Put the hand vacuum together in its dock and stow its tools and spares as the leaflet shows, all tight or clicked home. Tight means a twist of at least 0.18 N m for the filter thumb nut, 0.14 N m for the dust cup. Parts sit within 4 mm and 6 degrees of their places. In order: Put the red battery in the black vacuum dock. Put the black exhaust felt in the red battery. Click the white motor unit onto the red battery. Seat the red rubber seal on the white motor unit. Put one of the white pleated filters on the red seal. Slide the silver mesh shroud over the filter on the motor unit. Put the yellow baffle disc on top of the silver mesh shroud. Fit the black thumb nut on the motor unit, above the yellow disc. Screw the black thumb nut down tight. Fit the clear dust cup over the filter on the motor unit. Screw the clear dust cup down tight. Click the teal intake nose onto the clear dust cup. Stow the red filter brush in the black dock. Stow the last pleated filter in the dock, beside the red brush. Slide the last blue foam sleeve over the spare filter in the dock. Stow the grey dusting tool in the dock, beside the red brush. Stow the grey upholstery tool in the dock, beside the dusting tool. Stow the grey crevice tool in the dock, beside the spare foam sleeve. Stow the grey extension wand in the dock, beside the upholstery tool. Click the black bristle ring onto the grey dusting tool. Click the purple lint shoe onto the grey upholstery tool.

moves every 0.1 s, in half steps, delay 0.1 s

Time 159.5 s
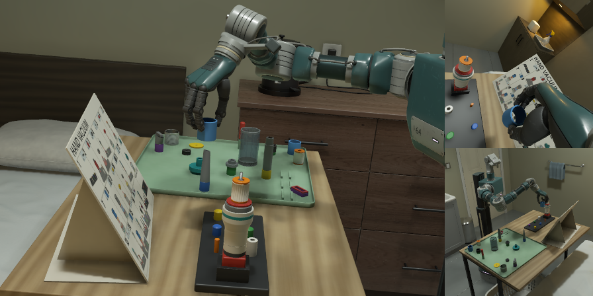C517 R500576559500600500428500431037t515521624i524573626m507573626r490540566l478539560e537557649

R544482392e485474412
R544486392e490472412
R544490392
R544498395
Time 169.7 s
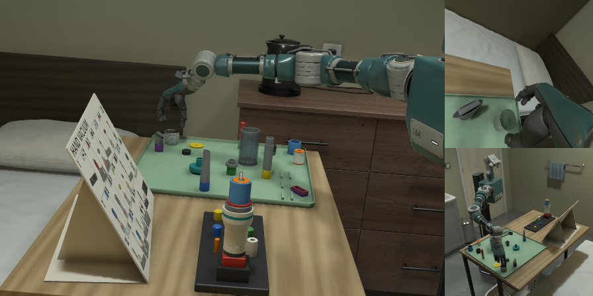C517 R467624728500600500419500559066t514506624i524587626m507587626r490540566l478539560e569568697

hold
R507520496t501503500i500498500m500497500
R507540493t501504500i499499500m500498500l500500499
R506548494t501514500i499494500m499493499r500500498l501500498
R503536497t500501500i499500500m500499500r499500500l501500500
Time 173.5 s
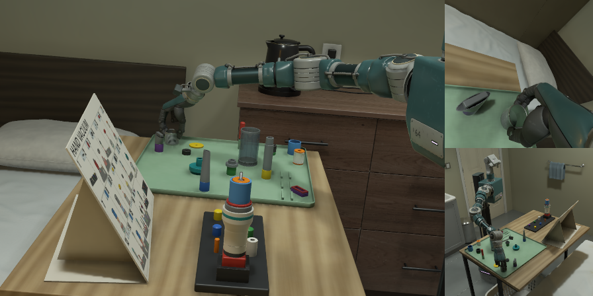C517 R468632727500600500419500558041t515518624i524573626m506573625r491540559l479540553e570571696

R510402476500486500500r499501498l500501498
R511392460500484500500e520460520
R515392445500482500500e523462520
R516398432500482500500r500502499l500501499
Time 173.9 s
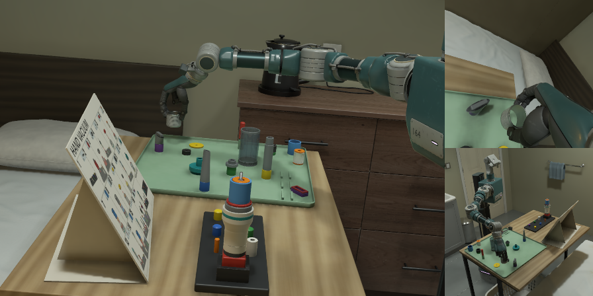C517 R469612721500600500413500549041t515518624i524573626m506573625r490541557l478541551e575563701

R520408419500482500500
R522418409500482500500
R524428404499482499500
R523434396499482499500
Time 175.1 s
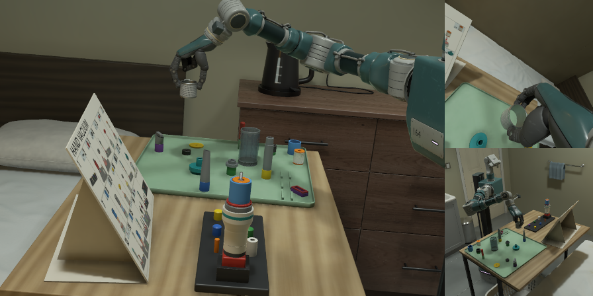C517 R483578660500600500401500515041t515518624i524573626m506573625r490542556l478542551e573558700

R528476382499482499500e463494472
R528478382500482500500e461490471
R528478382500482500500e456496465
R528480379500482500500e453494460
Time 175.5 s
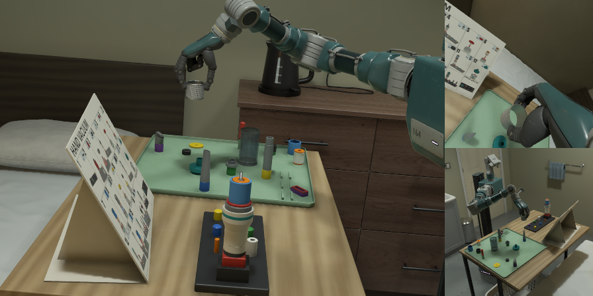C517 R488574640500600501400500505041t515518624i524573626m506573625r490542556l478542551e568556696

R528484379499482499500e451494455
R528486379499482499500e450488448
R530486381499482499500
R530488381500482500500
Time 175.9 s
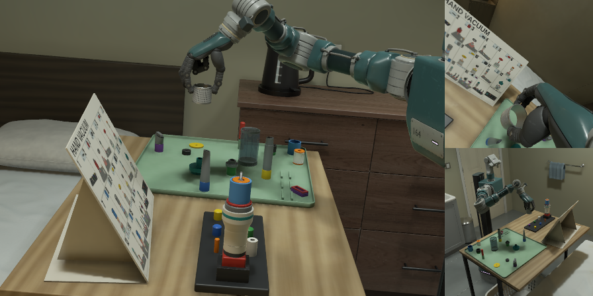C517 R494571613501600500400501491041t515518624i524573626m506573625r490542556l478542551e555554684

R530490381499482501500
R528492379499484501500
R528494379499484501500
R528494379500482500500e459486421
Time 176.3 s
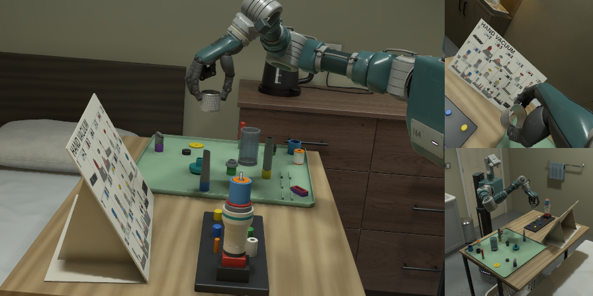C517 R499570590500600500402500479041t515518624i524573626m506573625r490542556l478542551e545553669

R530498381500482500500e464488420
R530498381500482500500e468486416
R530502381499482499500
R530500381499482501500
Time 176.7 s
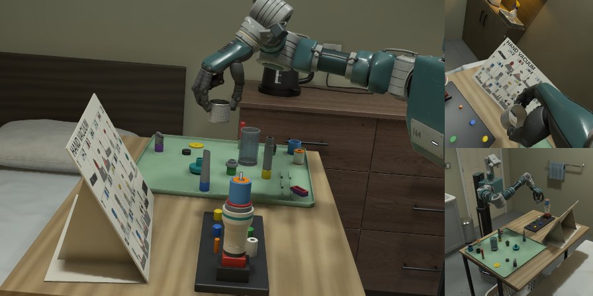C517 R505569566500600500406501467041t515518624i524573626m506573625r490542556l478542551e539550652

R530504381499482501500
R530506381499482501500
R530510381500482500500
R530510381500484500500e497492405
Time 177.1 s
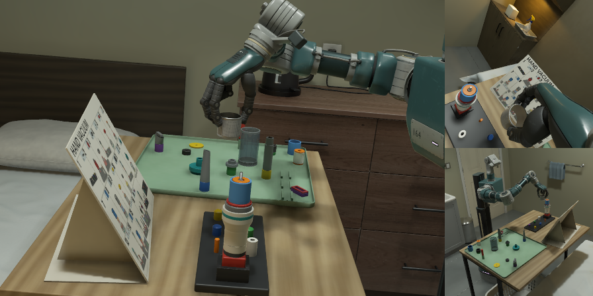C517 R510571543500600500410500456041t515518624i524573626m506573625r490542556l478542551e535550633

R528514385499484501500
R527516392499484501500
R522522415499486501500
R516522440500490500500
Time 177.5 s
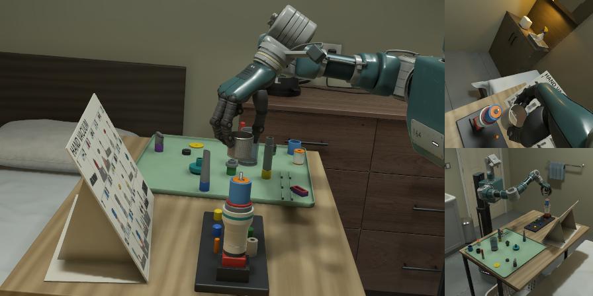C517 R515574521500600500416500446041t515518624i524573626m506573625r490542556l478542551e536549615

R508516472
R506506489
hold
hold
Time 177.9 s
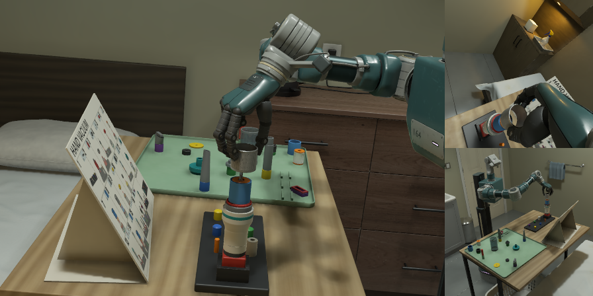C517 R516576518500600500417500445041t515518624i524573626m506573625r490542556l478542551e537550612

hold
hold
R501502501
hold
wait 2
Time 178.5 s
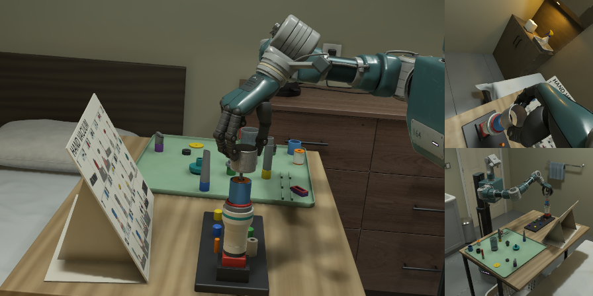C517 R516577518500600500417500445041t515518624i524573626m506573625r490542556l478542551e537551613

R503510500499500499500
R504520501
R504524501
R503518500
R501510499
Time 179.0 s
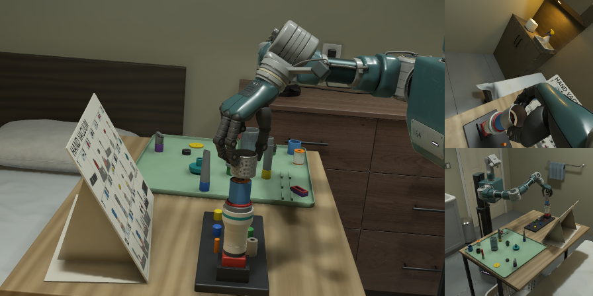C517 R516580518501600500417501444041t515518624i524573626m506573625r490542556l478542551e536553613

R500506500
R500506500
R499506501
R500506500
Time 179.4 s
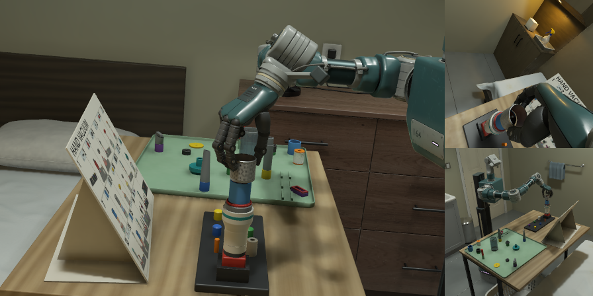C517 R516582518501600500417501445041t515518624i524573626m506573625r490542556l478542551e536554614

R500504500
R503504497
R504504499
R506504497t501509499m500498500
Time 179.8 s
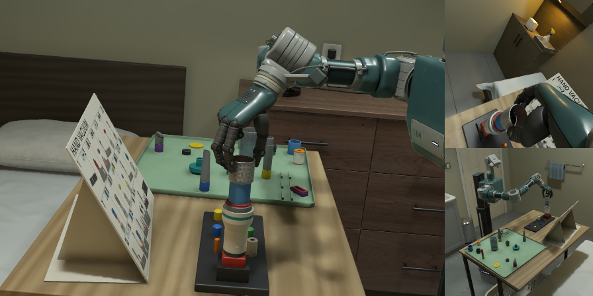C517 R515582518501600499417500445041t515517624i524573626m506573625r490542556l478542551e536554614

R504504499500500500500
R504502499
hold
hold
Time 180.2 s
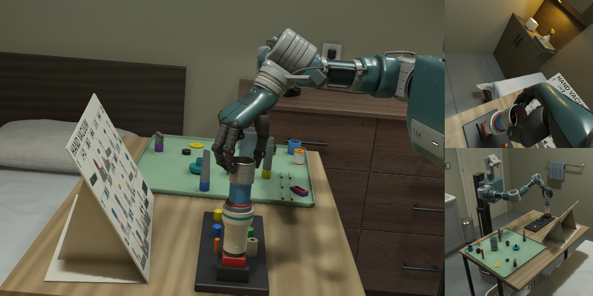C517 R516583518501600499417500445041t515517624i524573626m506573625r490542556l478542551e536555614

R501514499
R501526499
R503536497e496514504
R503532497
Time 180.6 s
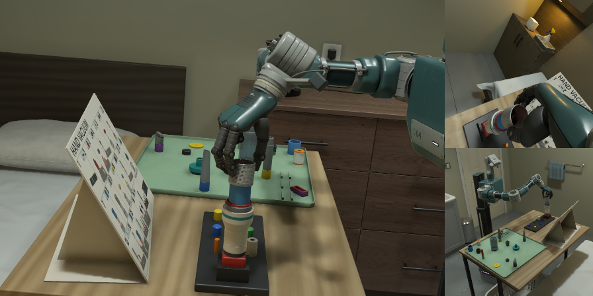C517 R516586518501600499417500445041t515517624i524573626m506573625r490542556l478542551e536557614

R504526499
R503520500
R501514499
R501508499
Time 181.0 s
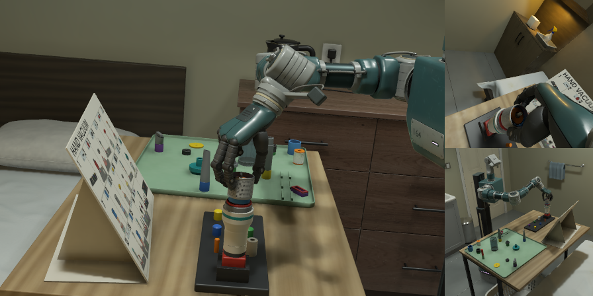C517 R516591518501600499417500444041t515517624i524573626m506573625r490542556l478542551e536559615

R501504499
hold
hold
hold
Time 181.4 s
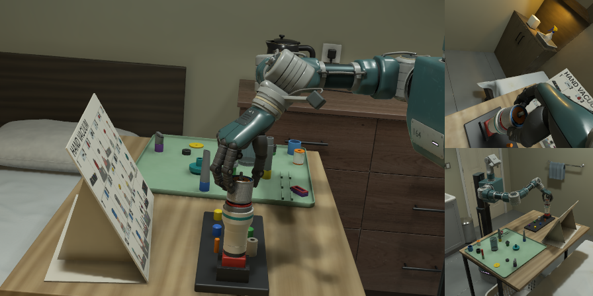C517 R516592518501600499417500445041t515517624i524573626m506573625r490542556l478542551e536559615

hold
hold
hold
Rt500505500i499497500m500498500
R504498499t500499500i500499500m500499500
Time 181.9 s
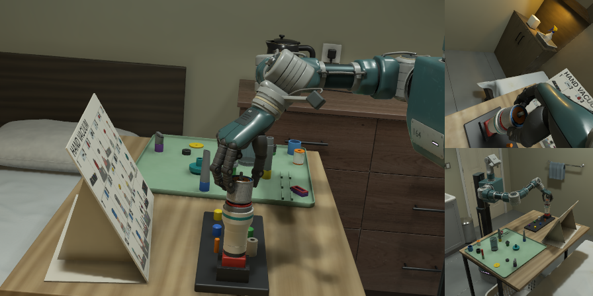C517 R516592518501600499417500445041t515517624i524573626m506574625r490542556l478542551e536559615

Ri500501500m500501500
Rt500499500i500502500m500502500
R501498499t500498500i500503500m500503500
Rt500497500i500503500m500503500
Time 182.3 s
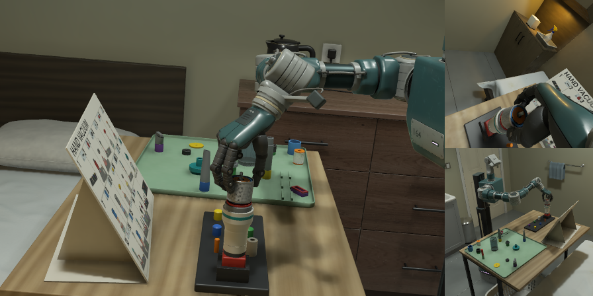C517 R516592518501600499417500445045t515515625i524575626m506576626r490542556l478542551e536559615

Rt500495500i500507500m500506500r500500503l500499503
Rt500497500r500499504
Rt500499500r500497504l501498506
Rr500498505l500499504
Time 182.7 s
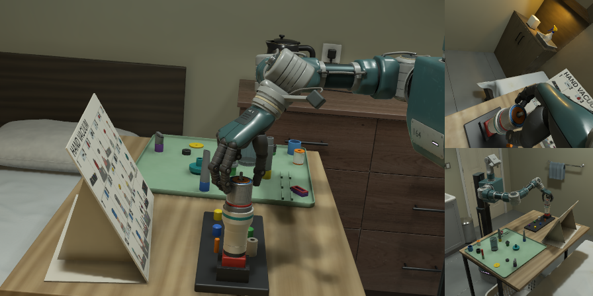C517 R516592518501600499417500445055t515511625i524582626m506581626r490541560l478540554e536559615

R503484500r500499505l500500503
R503456500l500500502
R500430520500502500500r500500502
R496422550500504500500r500500502
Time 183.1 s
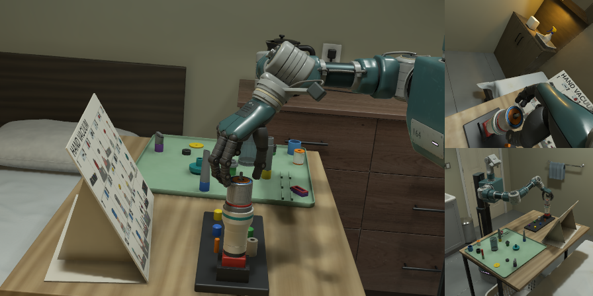C517 R516585519501600499417500445055t515512625i524582626m506582626r490540565l478540558e536555615

R491434584500506500500i500499500l501500501
R489458606500508500500e495482591
R487482616500508500500
R486496620500506500500
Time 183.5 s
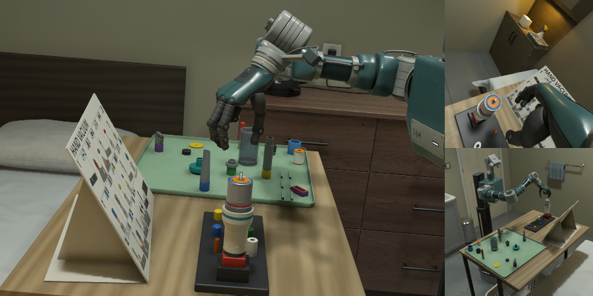C517 R513575538500600499414500449055t515512625i524582626m506582626r490540566l479540559e535552632

R487506619501506499500l500499501
R486514618503506500500
R489518615503506500500e527514607
R487520616501506499500
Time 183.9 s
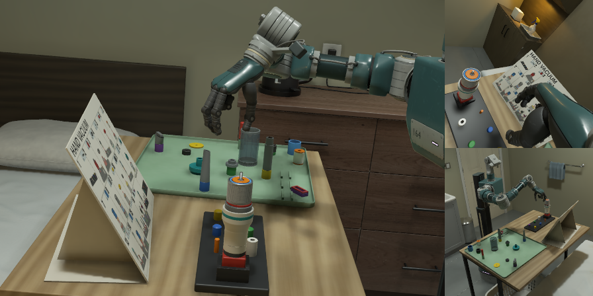C517 R510578562500600499412500453055t515512625i524581626m506582626r490540566l479539560e539556654

R487520616500508500500
R487524616500508500500
R487528613501506501500
R487528613503506500500
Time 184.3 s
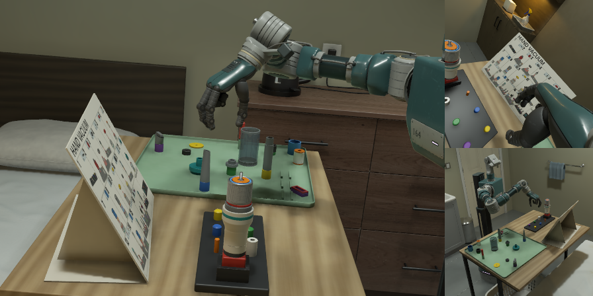C517 R507582586500600499410500457055t515512625i524581626m506582626r490540566l479539560e548560674

R487530613503506500500
R487530616501508499500
R489532615500508500500e577504578
R487532613500506500500e579498571
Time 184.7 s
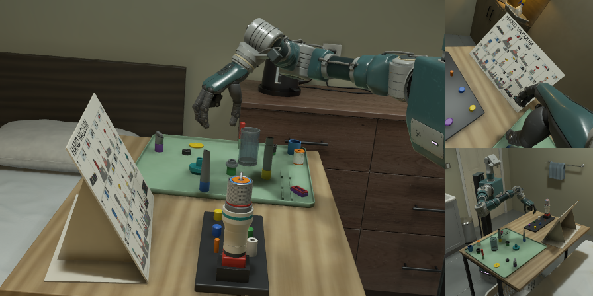C517 R504589609501600499408500461055t515512625i524581626m506582626r490540566l479539560e562562691

R487534613501506501500
R487536613501506501500
R487534613500508500500
R487536613500508500500
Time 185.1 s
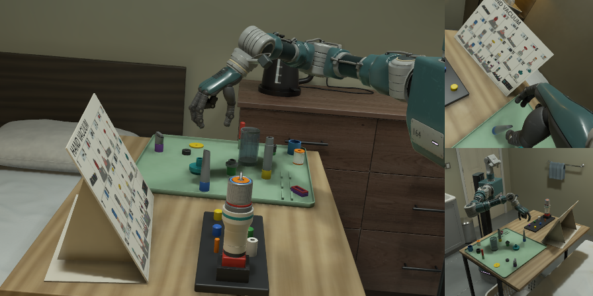C517 R500596632500600499406500465055t515512625i524581626m506582626r490540566l479539560e577562702

R487536613500508500500
R489538612501506501500
R489538612503506500500
R489538612503506500500
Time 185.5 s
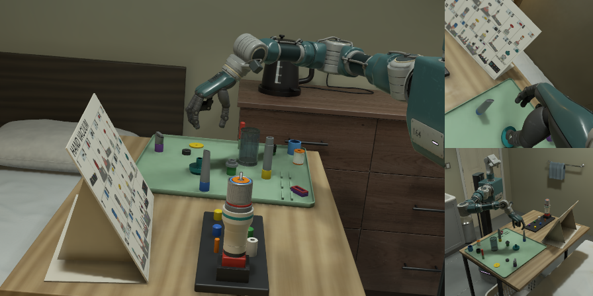C517 R498603651500600499405500469055t515512625i524581626m506582626r490540566l479539560e587561707

R489538612500508500500
R489540612500508500500
R489540612501508501500
R489540609501506501500
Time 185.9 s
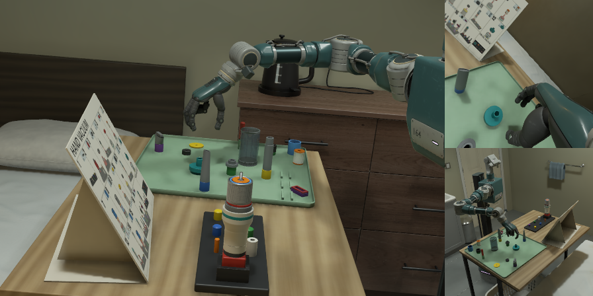C517 R495611674501600499403501474055t515512625i524581626m506582626r490540566l479539560e595559710

R489542609501506501500
R487542610501506501500
R490544610501508501500
R489544609500508500500
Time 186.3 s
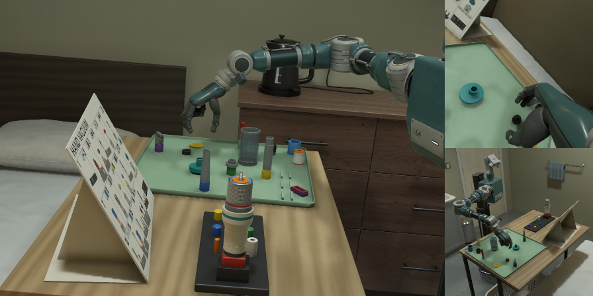C517 R492620696500600500402500478055t515512625i524581626m506582626r490540566l479539560e596558710

R489544606500508500500
R490546602501506501500
R493542588501506501500
R495536568
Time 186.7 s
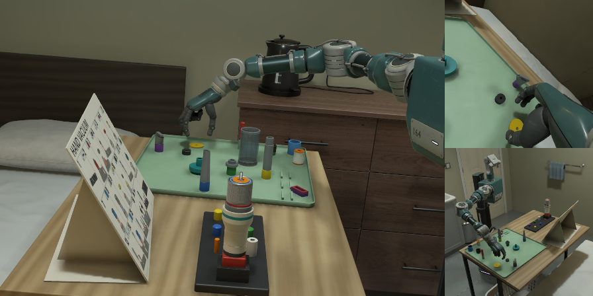C517 R489630720500600499401500483055t515512625i524581626m506582626r490540566l479539560e591563708

R496522541503502500500
R500510517503502500500
hold
hold
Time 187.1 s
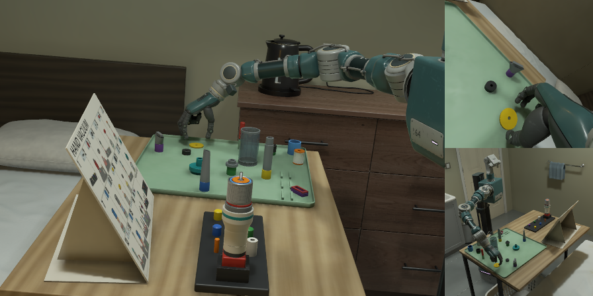C517 R488634725500600500401500485055t515512625i524581626m506582626r490540566l479539560e588565707

hold
hold
hold
R501496496
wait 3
R503512497t500502500i500498500m500498500
R504524496t500505499m500497499r500500499l500500499e487506496
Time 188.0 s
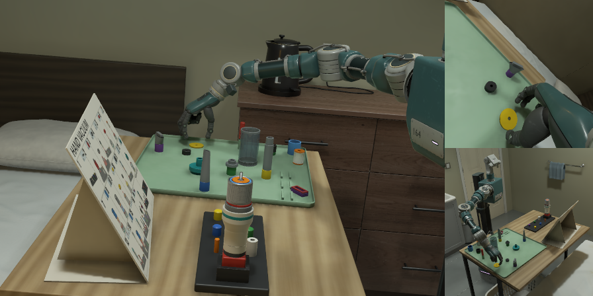C517 R488633725500600500401500485055t515512625i524581626m506582626r490540566l479539560e588565707

R504528496t500502500m500498500l500501500e483506495
R500516497t500505499i500497499m500497499
R503512497t500499500i500500499m500501500
R503508497m500501500
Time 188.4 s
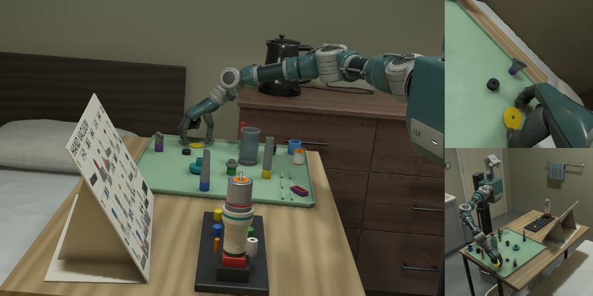C517 R488638725500600500401500485047t515516624i524578625m506578625r490540566l479539560e586565706

Ri500501500
R503498497
hold
Rr500500501
hold
Rt500505500i500495500m500495500
hold
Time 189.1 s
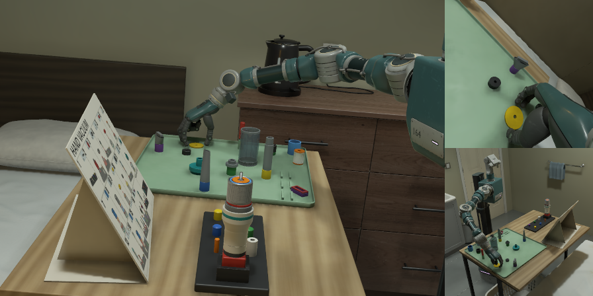C517 R488639725500600500401500485050t515514624i524579625m506580625r490540566l479540560e586566706

Rt500505500i500495500m500495500
Rt500504500i500496500m500495500
Rt500503500i500496500m500495500
Rt500499500i500496500m501500500
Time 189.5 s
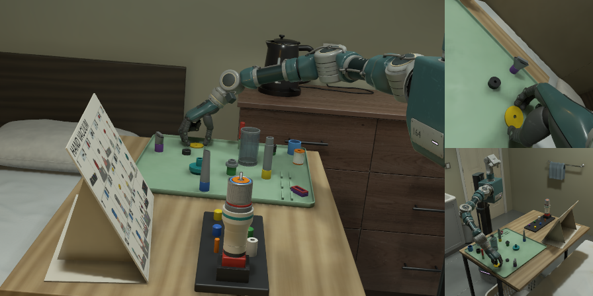C517 R488639725500600500401500485038t515520624i524573625m506573625r490540566l479540560e586566706

Ri500496500m500501500
Rt500501500i500501500m500499500
Rt500506499i499500500m500496499r500500499l500500499
Rt501509499i499498500m500495499r500500497l500500498
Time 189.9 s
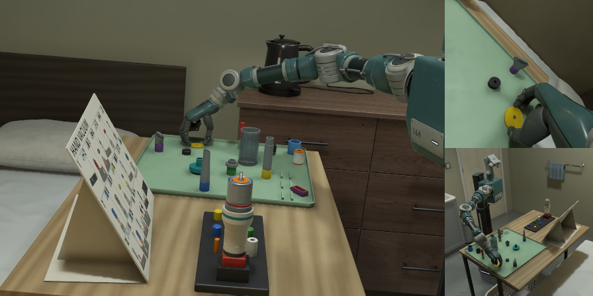C517 R488639725500600500401500485038t515518624i524570625m506573625r490540566l479540560e586566706

Rl501500497
Ri500497499r500500497
Rt500505499i500497499m500496499r500500497l500500498
Rt500505499i500497499l500500498
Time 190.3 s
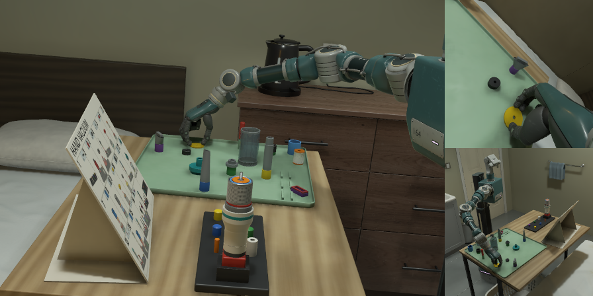C517 R488639725500600500401500485029t515525623i523569625m506570625r490540563l479540557e586566706

Rt500506499i500497500m500495499r500500497l500500498
Rt500507499i500497500l501501498
R503500497t500508499m500494499r500501497l501501498
R503498497l500501498
R503496497r500501498l500500498
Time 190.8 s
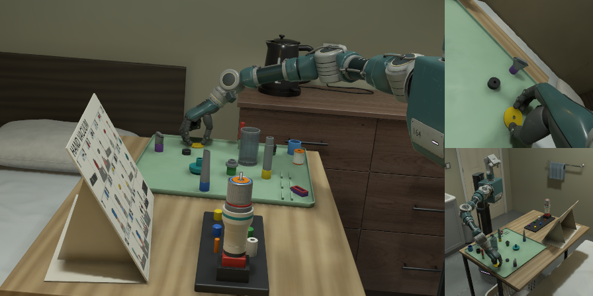C517 R488639725500600500401500485028t515525624i523566625m507570625r490540559l479541554e586566706

R503490497
R503472491500498500500t500506499m499495498r499501499l500501498
R505450483t500504499i500501500m499496498l500501499
R508430460500496500500r500501499
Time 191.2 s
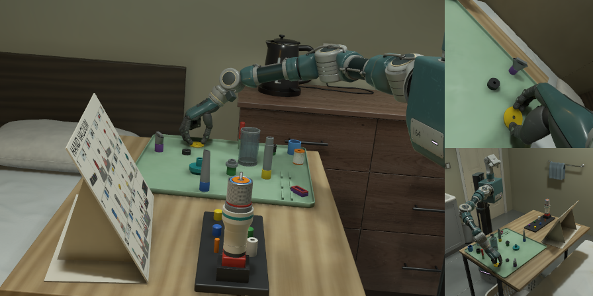C517 R488637725500600500401500484027t515526624i523566625m506570626r490541557l479541552e587565707

R509418439500494500500t500501499i500502500m500498499r500501500l500500501
R512420416500492500500r500501501
R513426404500494500500t500502499m500497499
R514436397499494501500t500504500i500499500
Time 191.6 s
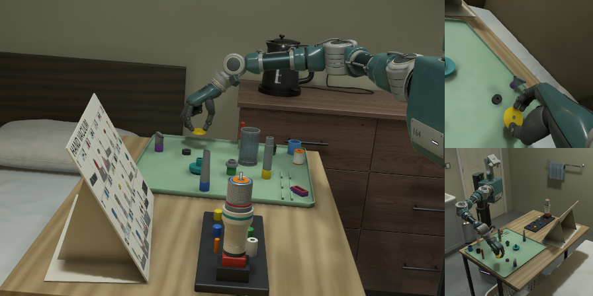C517 R489623714500600500402500481029t515525624i523567625m506570625r490542557l478542552e593560709

R516442392499494501500t500505499i500498500m500496499r500500499
R516448389499492499500t501506499l501500499
R516450387499492499500t501507499i500498500m500495499r500501498
R516456387499492499500t501508498l500500499
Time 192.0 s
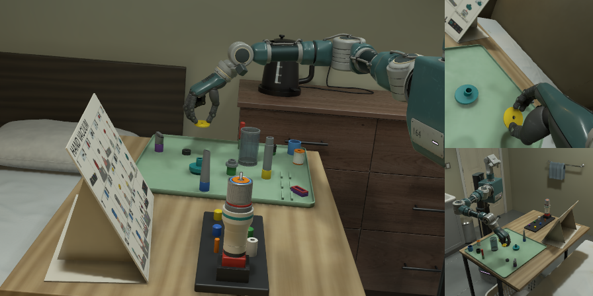C517 R492611694500600500403500477028t515525624i523566625m506570625r490542557l478542552e597558711

R517458385500494500500m500494498
R516460384500494500500
R516462384500492500500
R516464384499492499500
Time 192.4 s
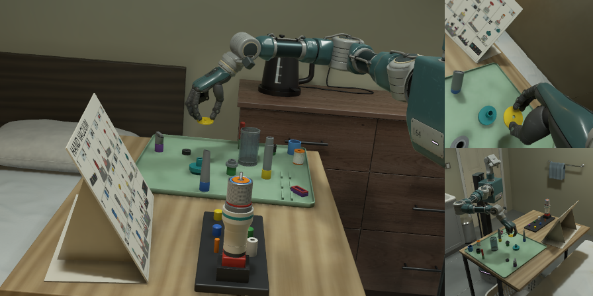C517 R495602668500600500404500472026t516526623i523565625m506571626r490543556l478542551e593559709

R516464384499494499500
R517466382500494500500
R518468381500492500500e445504477
R518470381500492500500e439500471
